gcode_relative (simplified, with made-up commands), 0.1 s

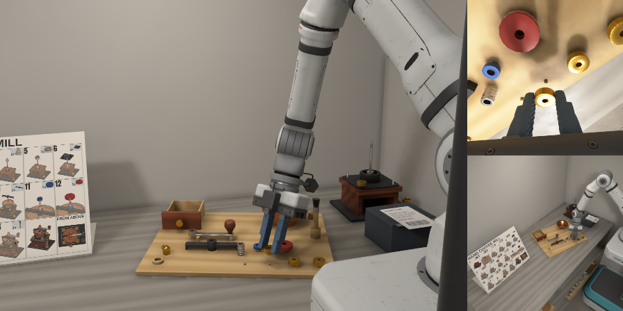R 445 172 56, -19 32 -93, -86 -51 0, 24. Base. Camera -391 449 488, 94 -23 -26, -25 -97 -3

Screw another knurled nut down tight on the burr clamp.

G91 G1 X16.0 Y-9.5 Z12.7 A0.0 B-0.1 C4.3 S14.8
